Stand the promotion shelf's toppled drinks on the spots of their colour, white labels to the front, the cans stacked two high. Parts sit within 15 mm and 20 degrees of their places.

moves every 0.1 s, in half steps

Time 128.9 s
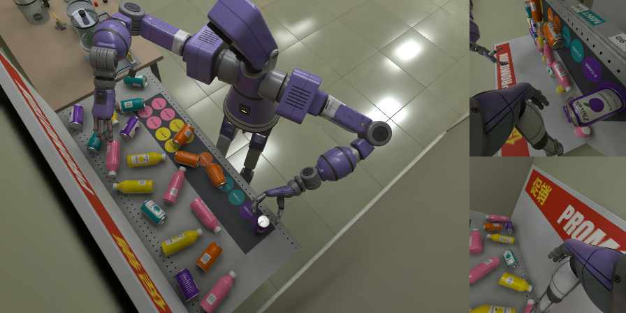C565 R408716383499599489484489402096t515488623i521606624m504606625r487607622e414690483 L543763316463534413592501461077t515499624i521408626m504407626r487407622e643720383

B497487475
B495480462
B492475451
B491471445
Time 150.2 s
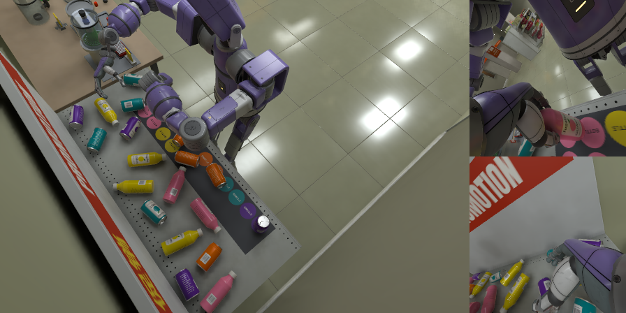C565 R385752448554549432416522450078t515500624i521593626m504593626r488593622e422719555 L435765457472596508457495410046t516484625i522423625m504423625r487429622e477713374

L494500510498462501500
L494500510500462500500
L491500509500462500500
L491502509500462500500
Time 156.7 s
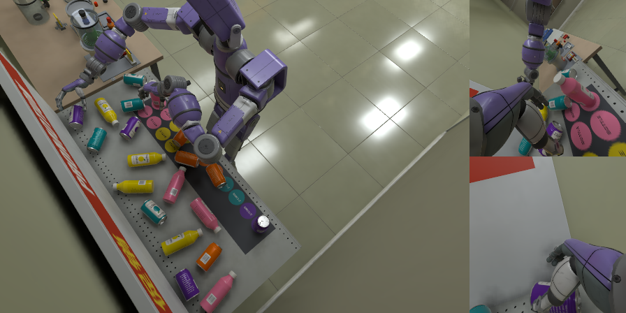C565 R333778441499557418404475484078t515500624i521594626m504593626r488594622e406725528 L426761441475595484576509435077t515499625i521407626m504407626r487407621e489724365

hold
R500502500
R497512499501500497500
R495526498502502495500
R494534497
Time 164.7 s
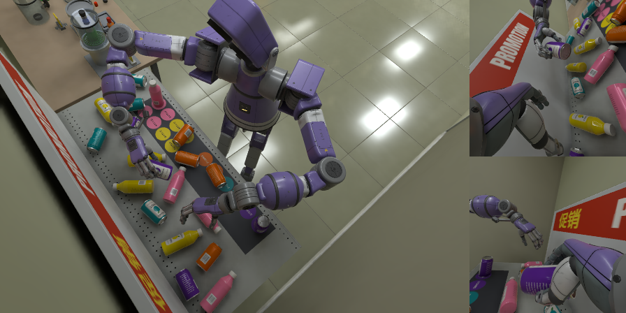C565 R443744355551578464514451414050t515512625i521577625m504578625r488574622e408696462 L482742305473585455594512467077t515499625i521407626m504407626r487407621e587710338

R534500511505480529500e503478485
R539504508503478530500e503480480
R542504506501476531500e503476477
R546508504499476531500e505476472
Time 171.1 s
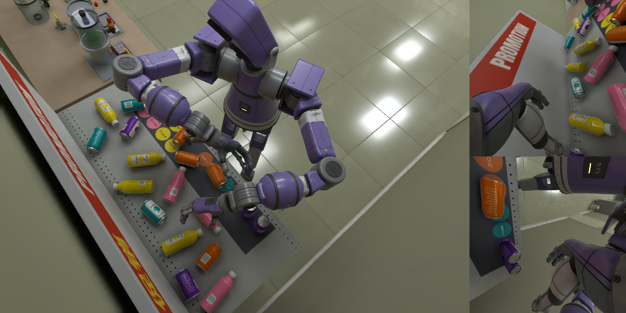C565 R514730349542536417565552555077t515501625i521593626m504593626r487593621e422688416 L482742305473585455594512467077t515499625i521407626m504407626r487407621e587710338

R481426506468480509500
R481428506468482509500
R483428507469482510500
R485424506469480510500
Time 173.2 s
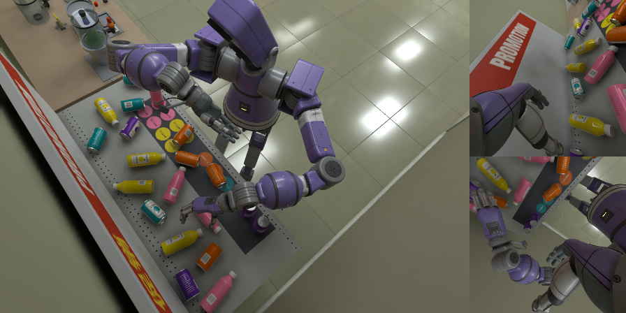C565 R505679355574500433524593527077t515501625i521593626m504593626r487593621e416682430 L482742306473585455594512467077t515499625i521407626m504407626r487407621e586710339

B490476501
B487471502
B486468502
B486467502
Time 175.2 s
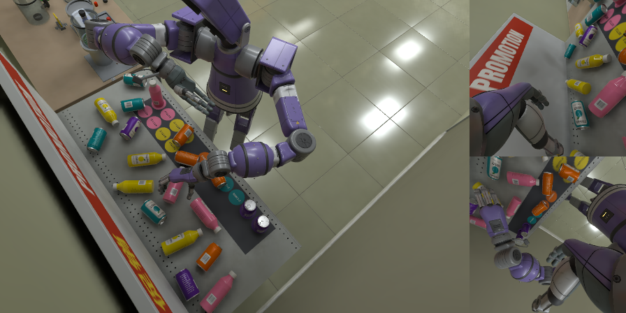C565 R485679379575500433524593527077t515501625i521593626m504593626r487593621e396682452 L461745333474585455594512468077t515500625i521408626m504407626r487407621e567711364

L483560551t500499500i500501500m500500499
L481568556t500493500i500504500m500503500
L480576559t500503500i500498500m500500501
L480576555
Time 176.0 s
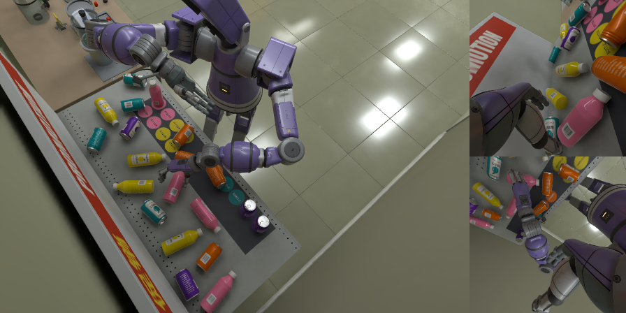C565 R485679379575500433524593527077t515501625i521593626m504593626r487593621e396682452 L454773353474585455594512468075t515498625i521408626m504408625r487407621e563728366

L496538509
L497522504
hold
hold
hold
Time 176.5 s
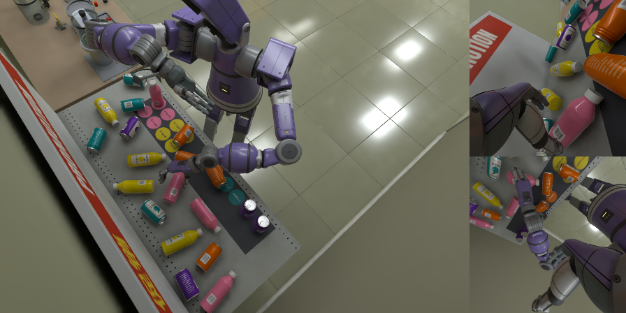C565 R485679379575500433524593527077t515501625i521593626m504593626r487593621e396682452 L454779354474585455594512468075t515498625i521408626m504408625r487407621e562731367

L500512500
L498526501499500498500e496506500
L497538502
L496542500t500499500i500502500m500503500r500504500
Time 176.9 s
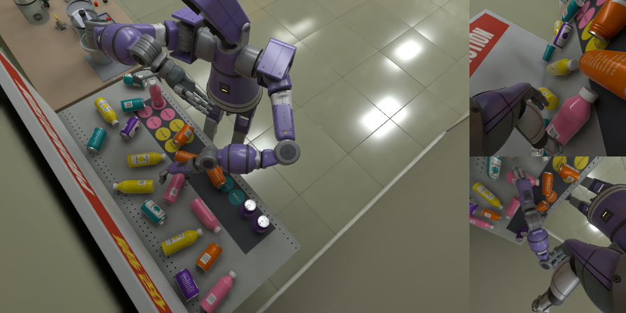C565 R485679379575500433524593527077t515501625i521593626m504593626r487593621e396682452 L453784354474585455594511468075t515498625i521408626m504408625r487407621e561733367

L498542501t500494500i500507500m500508500r500509500
L497536502t500490500i500511500m500512500r500513500
L498530501t500491500i500511500m500512500r500513500
L498520501t500491500i500511500m500512500r500512500
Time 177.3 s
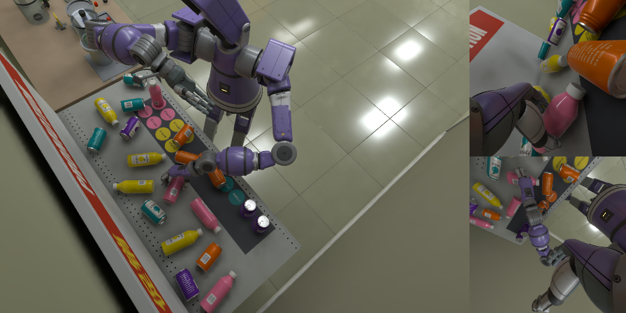C565 R485679379575500433524593527077t515501625i521593626m504593626r487593621e396682452 L453792355474585455594511468055t515490625i521419626m504420626r487420621e560737369

L500514500t500491500i500512500m500511500r500510500
L500508500t500501500i500500499m500500499r500503500
L502508499t501490499i500503499m500501499
Lt503477496i500508498m500503498
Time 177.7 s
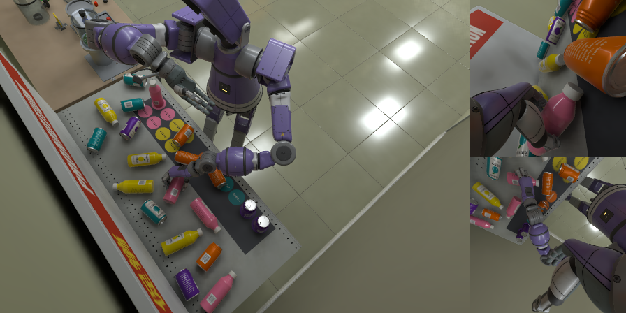C565 R485679380575500433524593527077t515501625i521593626m504593626r487593621e396682452 L453793355474585454594511468051t514489625i521423625m504423625r487427621e560738369

Lt503471494i500514498m500508498r501504499
hold
Lt503471494i499518497m501513498
hold
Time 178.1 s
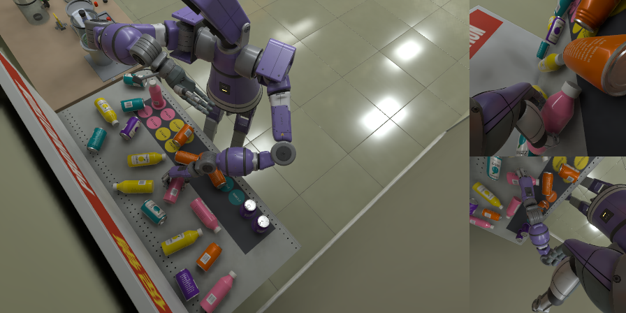C565 R485679380575500433524593527077t515501625i521593626m504593626r487593621e396682452 L453793355474585454594512468047t515485624i521423625m504423625r488427621e560738369

hold
L500500500
L502492499
L502478499
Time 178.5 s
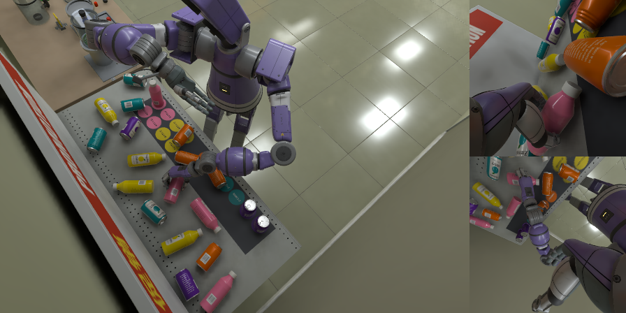C565 R485679379575500433524593527077t515501625i521593626m504593626r487593621e396682452 L453793355474585455594511468047t517486625i520423625m504424626r488429621e560738369

L502456499
L502442499t499471493
L503440501
L501448502
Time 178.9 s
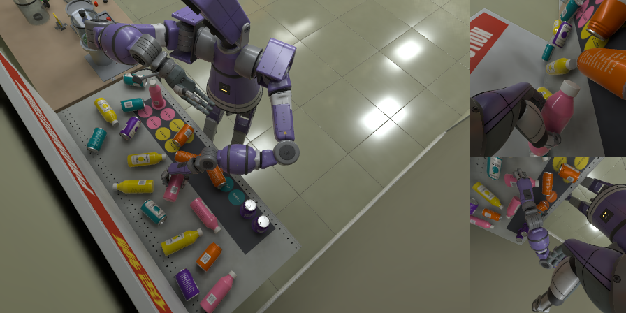C565 R485679380575500433524593527077t515501625i521593626m504593626r487593621e396682452 L453784354474585454594511468047t517486625i520424625m504424626r488430621e561733367

L500468500
hold
hold
hold
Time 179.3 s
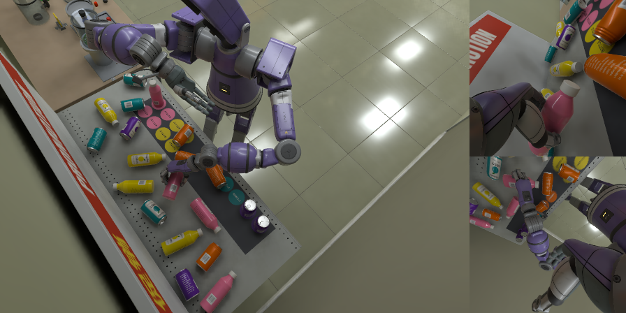C565 R485679379575500433524593527077t515501625i521593626m504593626r487593621e396682452 L453779354474585455594511468047t517486625i520424625m504424626r488430621e561731367

L498482508504502500500
L495466519512504498500t498471493i500517497
L488460536520504496500
L484464553527506492500
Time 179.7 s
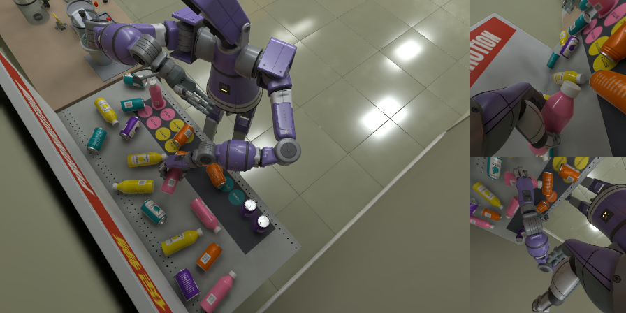C565 R485679379575500433524593527077t515501625i521593626m504593626r487593621e396682452 L452772360476590465594512467047t516486624i521424626m504424626r488429621e560727365

L480470564532508491500e467472491
L478476572535508489500
L478484576536506487500
L478486579536506487500
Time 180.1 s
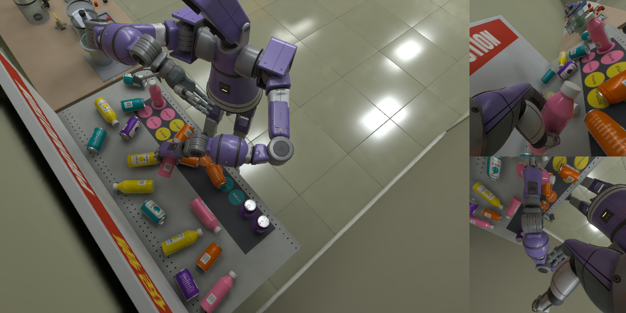C565 R485679379575500433524593527077t515501625i521593626m504593626r487593621e396682452 L448768377483598491593513465047t515486624i521424626m504424626r488429621e552723364

L479490578535508485500
L479492581535508485500
L479496578533506486500
L480498580533506486500
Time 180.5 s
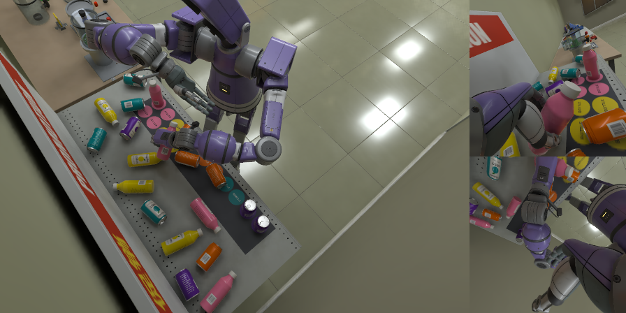C565 R485679379575500433524593527077t515501625i521593626m504593626r487593621e396682452 L444767394493599514592511464047t515486624i521424626m504424626r488429621e542725365

L481500577531506485500
L480502575531508485500e452514513
L483504572529508486500
L485504568528506484500
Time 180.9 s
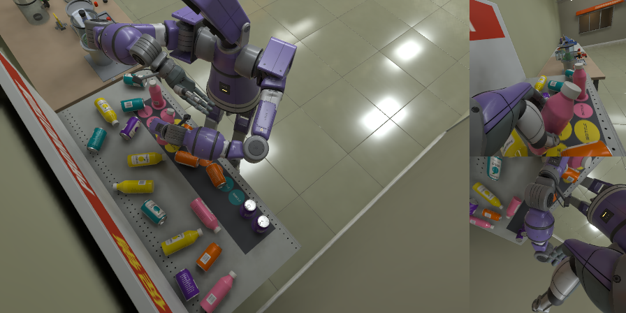C565 R485679379575500433524593527077t515501625i521593626m504593626r487593621e396682452 L440768413508592539591509460047t514486624i521424626m504424626r488429621e531729368

L486504565526506485500
L484506562524504486500t502470493m500511496r499502500
L486506558523504487500
L489508554523506487500
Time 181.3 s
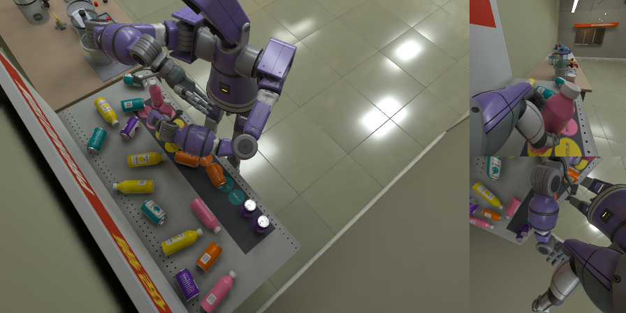C565 R485679379575500433524593527077t515501625i521593626m504593626r487593621e396682452 L438769427519582554591506458047t514486624i521424626m504424626r487429621e523734373

L488508552522504490500
L489508550520504491500
L490510544519504489500
L491510542517504490500e476516523
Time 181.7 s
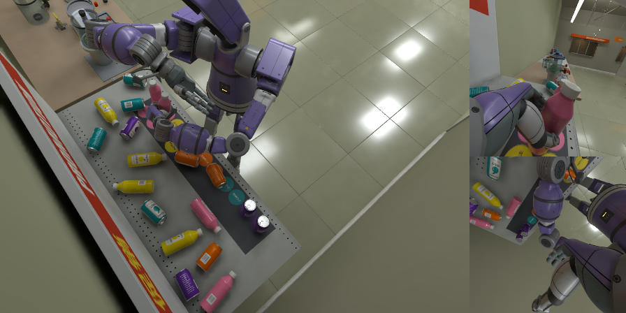C565 R485679379575500433524593527077t515501625i521593626m504593626r487593621e396682452 L436771438528570566590506456047t514486624i521424626m504424625r487429621e517740379

L492512539516504491500
L493512533516502491500
L495514532514502492500
L495514528512502493500t503470494
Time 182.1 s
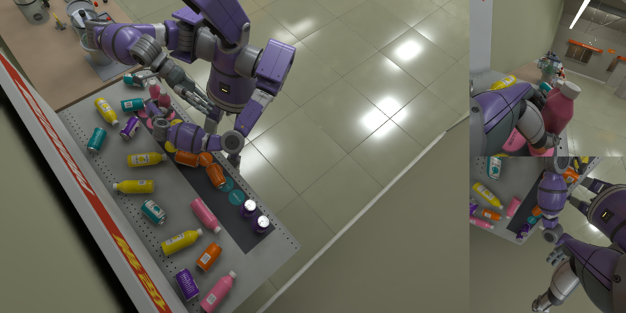C565 R485679379575500433524593527077t515501625i521593626m504593626r487593621e396682452 L435774446533561572589505455047t514486624i521424626m504424625r487429621e513744384

L495518524512502493500
L496522521510502494500
L497524515507502496500
L499524507
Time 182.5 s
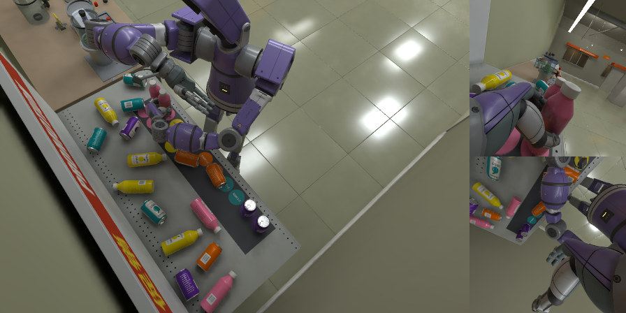C565 R485679379575500433524593527077t515501625i521593626m504593626r487593621e396682452 L434778450537554575589504454047t515486625i521424626m504424625r487429621e510749389

L499522503
L500520500
L499514498500500500500
L500510500
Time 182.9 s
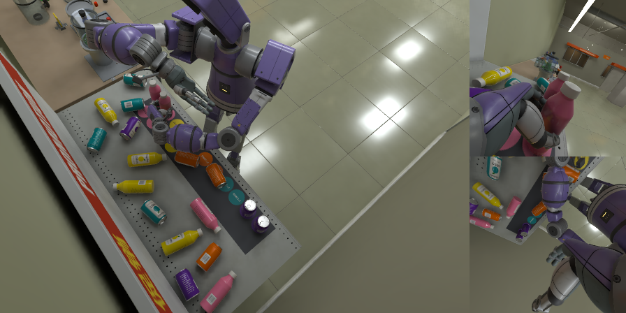C565 R485679379575500433524593527077t515501625i521593626m504593626r487593621e396682452 L434782450537554575589504454047t515486625i521424626m504424625r487429621e510751391

hold
hold
hold
L502502499t501484498i500508499m501506499r500501500
L502502499500498500500t499500500i500501500m500501500r500500501
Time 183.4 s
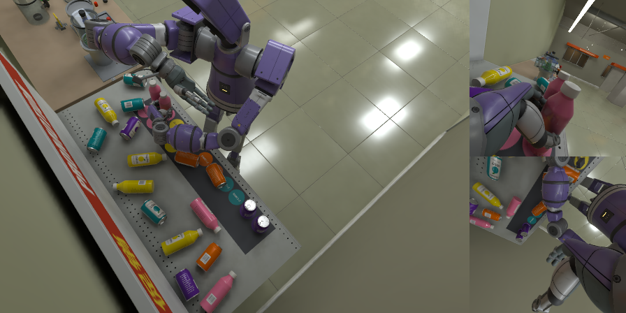C565 R485679379575500433524593527077t515501625i521593626m504593626r487593621e396682452 L434783451537554575589505454048t516487625i521424626m504424625r487429621e510751391

Lt500501500i500499500m500499500r500499500
Lt499501500i500499500m500498500r500498500
Lt500501500i500498500m500498500r500497499
L499500498
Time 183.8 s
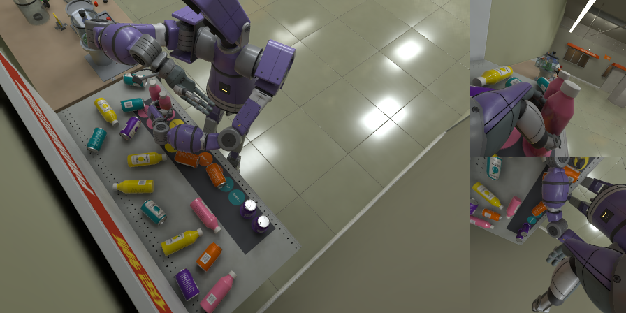C565 R485679379575500433524593527077t515501625i521593626m504593626r487593621e396682452 L435783451536554576589504454053t516489625i521421626m504422626r487427621e510751391

L495496491t500505500i500493500m500493500r500489500
L492490482500502500500t499509499i500488499m500488499r500484501
L486482467t499510499i500488499m500487499r500483501e483474491
L482476451500498500500t500506500i500493500e484462479
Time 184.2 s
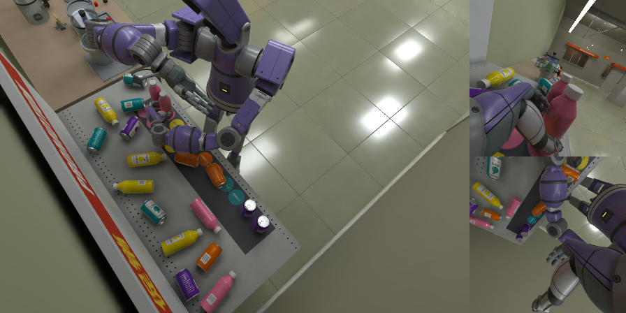C565 R485679379575500433524593527077t515501625i521593626m504593626r487593621e396682452 L433782448537554575589504454068t515495624i521412625m504413625r487414622e508749390

L491476430498492501500r501495500e505466468
L504480413497484502500e530476460
L515480404494480501500
R500502500i500501500r500501500 L521482401493478499500
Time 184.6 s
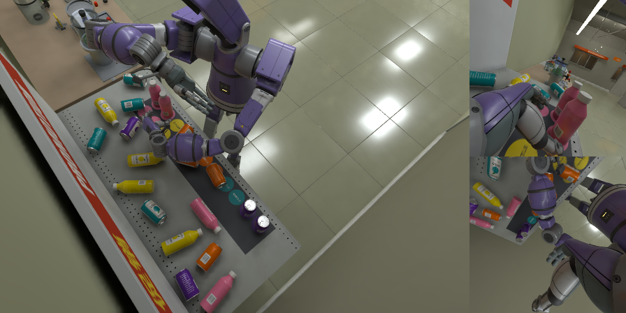C565 R485679380575499433524593527077t515501625i521593626m504593626r487593621e396682452 L432777431530556577592504461077t515500625i521407626m504407625r488407622e513742382

R492518507507502501500 L523484402493476499500
R484534513514506504500 L523484402493476499500
R479554521522508506500 L525482401493476499500
R474572524527510508500 L525484401491474500500e555476467
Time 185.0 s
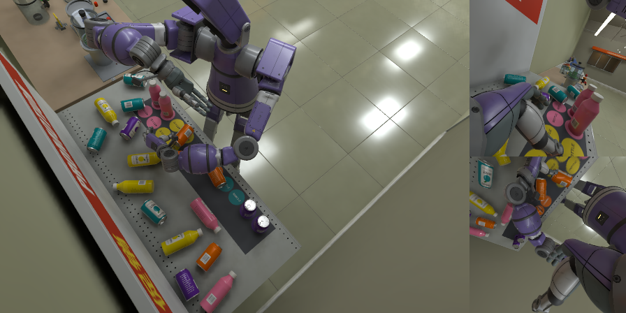C565 R482686382572508431524591535078t515501625i521593626m504593626r487594621e394683455 L437773407514561578598502481077t515500625i521407626m504407625r488407622e526739374

R471586523530514509500 L526482403491474500500e551472469
R471594523531516510500 L526482403492476498500
R471596523531516510500 L525480401490476499500
R472596520532516512500 L525482406490476499500
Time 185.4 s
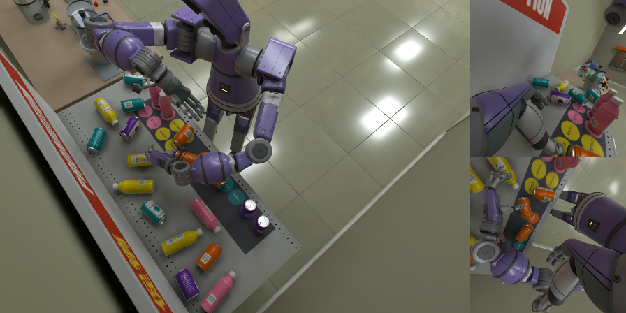C565 R476707387563528427523583552078t515501625i521593626m504593626r487594621e391687459 L441769385500567575600501500077t515500625i521407626m504407625r488407622e536733368

R475598516535516513500e497510499 L523480402492474498500
R477598513534516511500e501508493 L523480402491474496500
R482598512532516512500 L524478404489476497500
R484594511531516515500 L522478408489478497500
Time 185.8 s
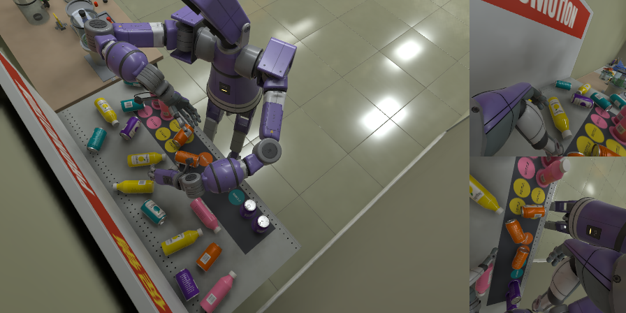C565 R470729390551551430524569568078t515501625i521593626m504593626r487594621e391690458 L446765364487572568598500519077t515500625i521407626m504407625r488407622e543728365

R484592509531516515500 L520478413491478496500e511468491
R486592503533514514500 L517482424492480498500
R489592501533514514500 L515482432492482498500
R492594502533514514500 L513484440494484497500
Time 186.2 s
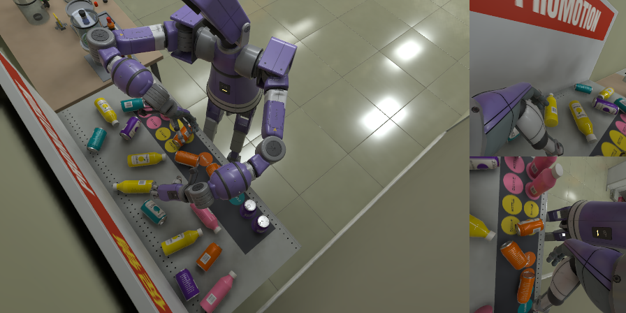C565 R467751392537571441526553580078t515501625i521593626m504593626r487594621e393694450 L449760346479576561594500534077t515500625i521407626m504407625r488407622e544723364

R493588499530512513500e522518453 L509486454494488497500
R495582498527510512500 L506490465495490498500
R496574497524510510500 L503494480
R497566495519508510500 L502500495499498498500
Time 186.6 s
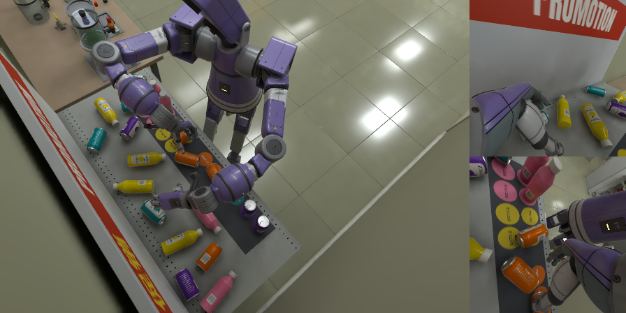C565 R465768392527584453529539587078t515501625i521593626m504593626r487594621e398699440 L451758338475579557591500541077t515500625i521407626m504407625r488407622e544720364

R498552492513504507500
R499538494506502503500
R499522498
R500506500500500500500
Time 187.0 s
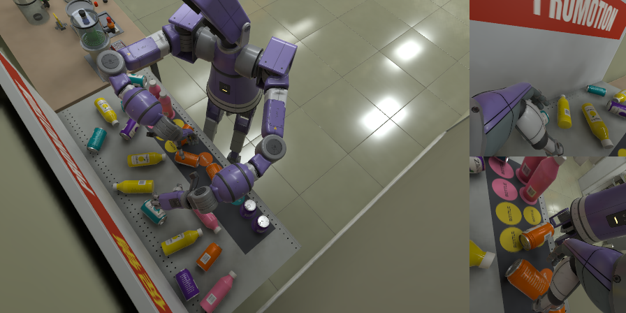C565 R464779391523589460530533590078t515501625i521593626m504593626r487594621e401704436 L451758338476579556591499541077t515500625i521407626m504407625r488407622e544720364

hold
hold
R498512497502498499500
R496526493502494499500
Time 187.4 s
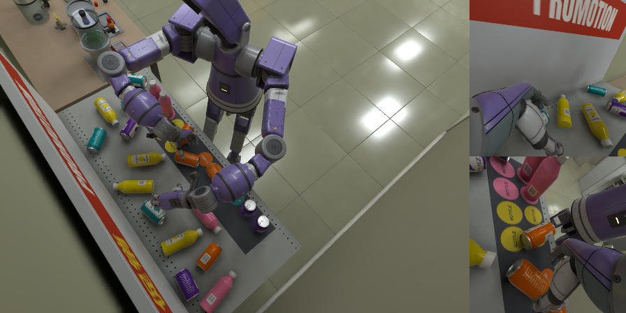C565 R464781391524589461529532590078t515501625i521593626m504593626r487594621e401704436 L451758338476579556591499541077t515500625i521407626m504407625r488407622e544720364

R497536490503494501500
R497540490503496501500t500501500i500499500m500498500r500497500
R498540492502496499500t500507500i500493500m500492500r500491500
R498536492t500510500i500489500m500489500r500487500
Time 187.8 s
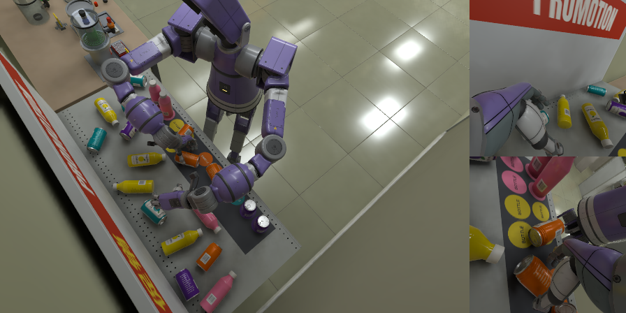C565 R464789389525590463526530592069t515504625i521589626m504588626r487588621e403710433 L451758338476579556591499541077t515500625i521407626m504407625r488407622e544720364

R499528494t500510500i500490500m500488500r500488500
R500520496t500510500i500490500m500488500r500488500
R498512497t500509500i500489500m500487500r500488500
R498506497t500497500i500488500m500500499r500495500
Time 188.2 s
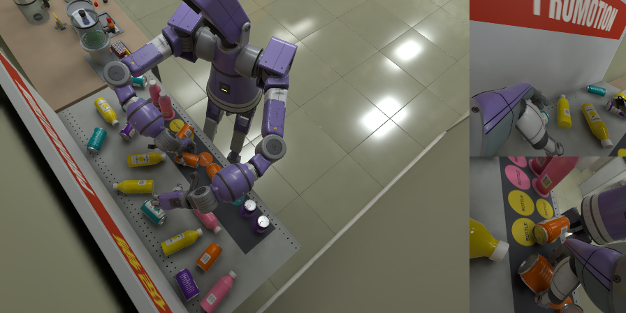C565 R463793388525589463526530592053t515509625i521578626m504577627r487574622e404712432 L451758338476579556591499541077t515500625i521407626m504407625r488407622e544720364

Rt501510499i500497499m500498498r501499500
R499504498t501524497i500495499m500497498r501502500
Rt503535494i500491498m500492498r501500500
Rt503531495i500488498r500497499
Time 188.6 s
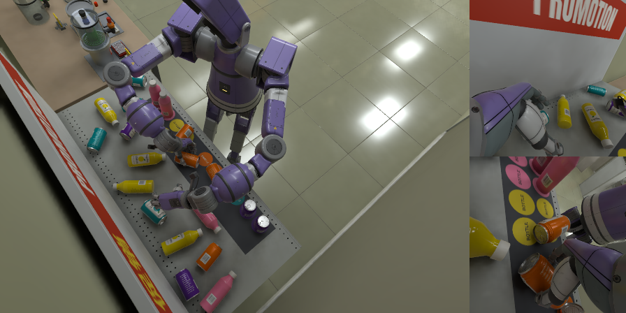C565 R463793388525589463526531592052t515511624i521578626m504578625r488576622e404712432 L451758338476579556591499541077t515500625i521407626m504407625r488407622e544720364

Rt503532494i499485497m500488498
hold
hold
R499502498t502531494
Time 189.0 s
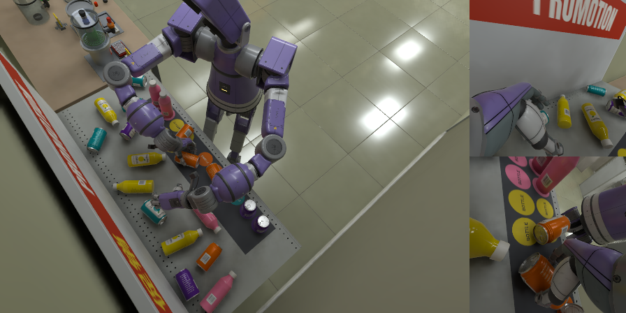C565 R463793388525589463526531592051t515511625i520577625m503577625r487575621e404712432 L451758338476579556591499541077t515500625i521407626m504407625r488407622e544720364

R500492500
R499478503
R500458504
R501446506e492464507
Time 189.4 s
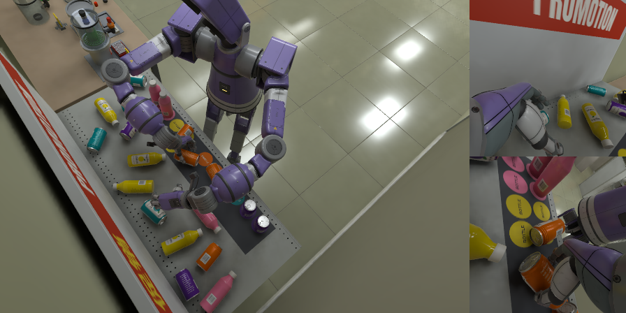C565 R463787389525589463526531592051t516512625i520578625m503578626r487574621e403710433 L451758338476579556591499541077t515500625i521407626m504407625r488407622e544720364

R501444506
R503448505
R502468503
hold
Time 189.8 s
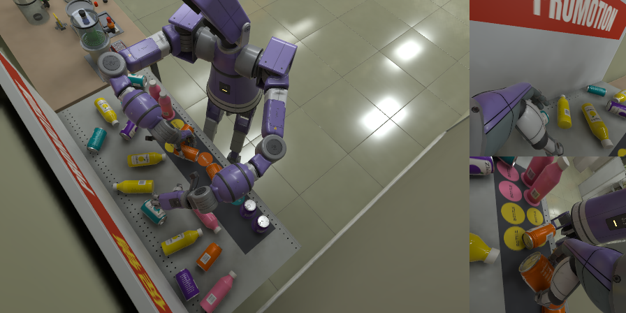C565 R464778390525590463526531592051t516512625i520578625m503578626r487574621e402704434 L451758338476579556591499541077t515500625i521407626m504407625r488407622e544720364

R500498500t500531494i500484497m501488497r500498500
hold
hold
R503494501504506500500
R504490500511512499500
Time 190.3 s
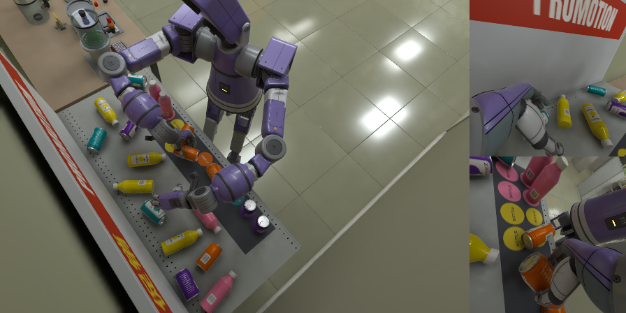C565 R464778390525590464528529592051t516512625i521578625m504578626r487574621e402704434 L451758338476579556591499541077t515500625i521407626m504407625r488407622e544720364

R505490497514516497500
R507494496519522496500t499531494
R507498496522526495500
R510498497524528494500
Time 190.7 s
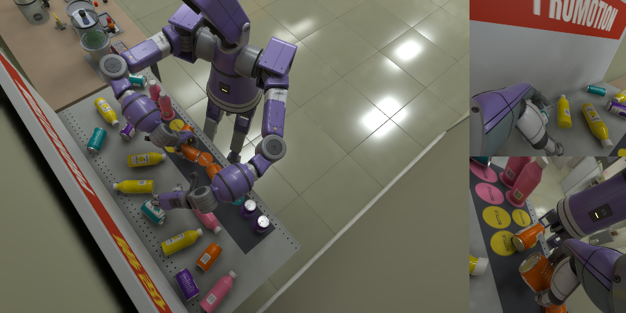C565 R465777389522593471540518590051t516511625i521578625m504578626r487574621e403705432 L451758338476579556591499541077t515500625i521407626m504407625r488407622e544720364

R508498498525526495500
R507498496525526495500
R509500495522528495500
R510500497522528495500
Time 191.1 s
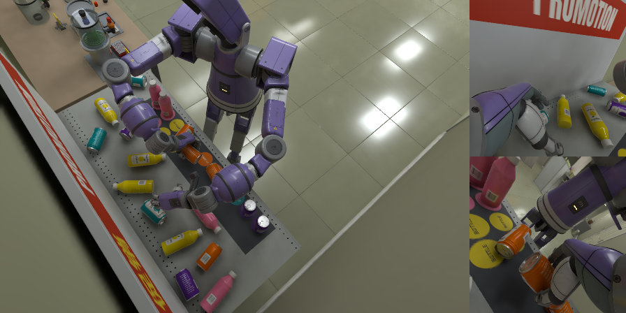C565 R467777389522596486561498579051t515511625i521578625m504578626r487575621e405708431 L451758338476579556591499541077t515500625i521407626m504407625r488407622e544720364

R508500498525526495500
R507500496525528495500
R507500496524528494500
R507500496524528494500
